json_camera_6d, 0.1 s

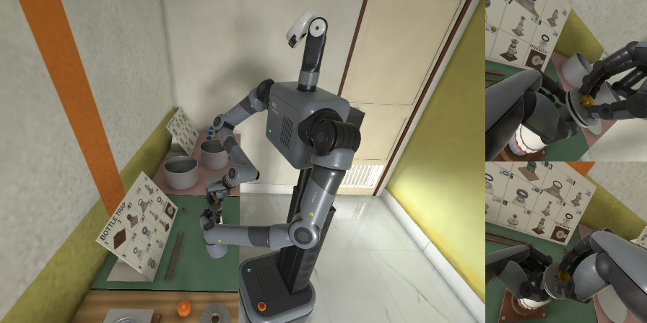R -127 191 1009, -5 84 54, -90 -28 34, 16, tips 17 30 123, 25 63 124, 6 63 125, -13 42 57. L -129 237 1037, 36 -35 87, 93 5 -37, 13, tips 17 -26 123, 25 -66 125, 6 -45 63, -14 -43 57. Base. Camera 930, 4 -84 -54
{"right": {"position": [-0.127, 0.191, 1.009], "rotation": [-0.437, 0.469, -0.768, -0.898, -0.278, 0.341], "gripper": 0.016, "thumb": [0.017, 0.030, 0.123], "index": [0.025, 0.063, 0.124], "middle": [0.006, 0.063, 0.125], "ring": [-0.013, 0.042, 0.057]}, "left": {"position": [-0.129, 0.237, 1.037], "rotation": [-0.087, -0.937, -0.338, 0.929, 0.046, -0.367], "gripper": 0.013, "thumb": [0.017, -0.026, 0.123], "index": [0.025, -0.066, 0.125], "middle": [0.006, -0.045, 0.063], "ring": [-0.014, -0.043, 0.057]}, "base": [0.000, 0.000, 0.000]}

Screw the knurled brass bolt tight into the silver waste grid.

{"right": {"position": [-0.126, 0.192, 1.009], "rotation": [-0.299, 0.509, -0.807, -0.953, -0.201, 0.227], "gripper": 0.019, "thumb": [0.017, 0.030, 0.123], "index": [0.025, 0.064, 0.124], "middle": [0.006, 0.066, 0.124], "ring": [-0.013, 0.041, 0.057]}, "left": {"position": [-0.130, 0.237, 1.037], "rotation": [-0.087, -0.937, -0.339, 0.929, 0.046, -0.366], "gripper": 0.000, "thumb": [0.019, -0.038, 0.120], "index": [0.024, -0.054, 0.121], "middle": [0.006, -0.044, 0.064], "ring": [-0.014, -0.043, 0.057]}, "base": [0.000, 0.000, 0.000]}
